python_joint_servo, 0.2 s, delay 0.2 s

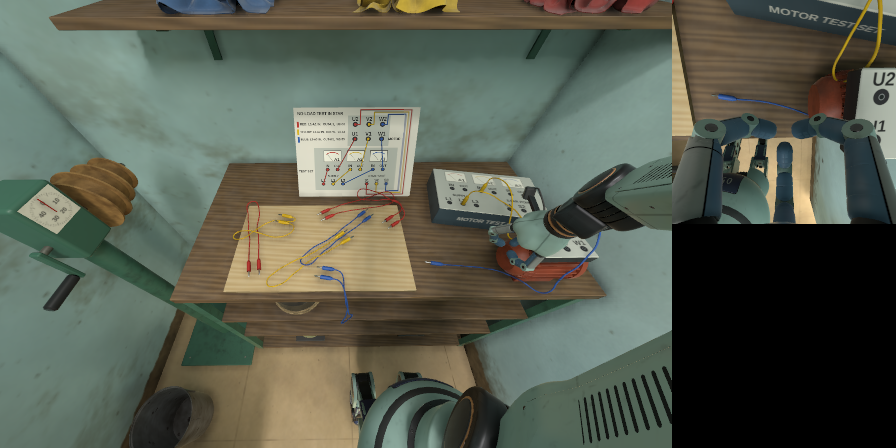R joints 37 0 126 20 36 69, 332 -216 1043, 25 -4 -97, -49 -87 -9, 19, tips 0 -18 132, 15 9 133, -15 9 132. Torso joints 279. Base. Camera 46 210 1521, 60 -1 -80, -1 -100 0
arm.servo_j([0.653, 0.005, 2.204, 0.346, 0.625, 1.198])
arm.gripper.move(0.019)
arm.move_thumb(0.000, -0.018, 0.132)
arm.move_index(0.015, 0.009, 0.133)
arm.move_middle(-0.015, 0.009, 0.132)
torso.move(0.279)
base.move(0.000, 0.000, 0.000)

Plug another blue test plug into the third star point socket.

arm.servo_j([0.630, 0.267, 2.115, 0.642, 0.894, 0.713])
